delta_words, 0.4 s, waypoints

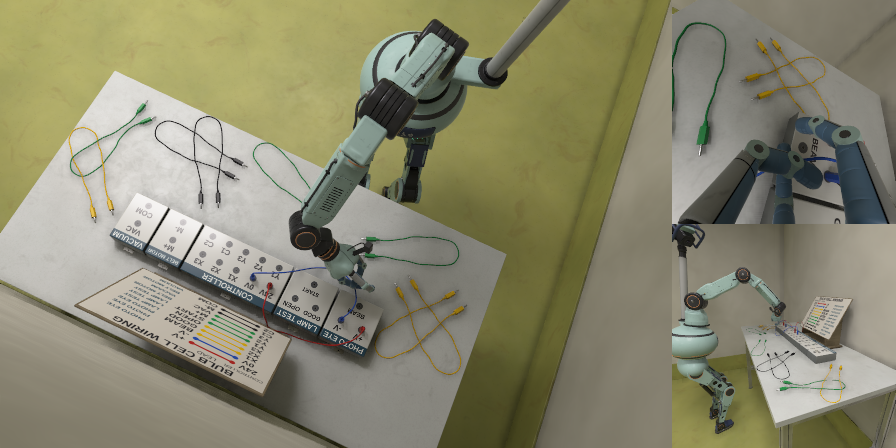R 243 1427 296, 70 62 -36, -46 1 -89, 34, tips 0 29 102, 20 12 146, -20 11 147. Base. Camera 1531, 11 95 30, 99 -11 0

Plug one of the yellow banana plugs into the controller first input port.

R right 51 down 5 near 15 tipnear 12 ccw 22 tipleft 7 open 1t500500500i500500500m500501500 B500500500
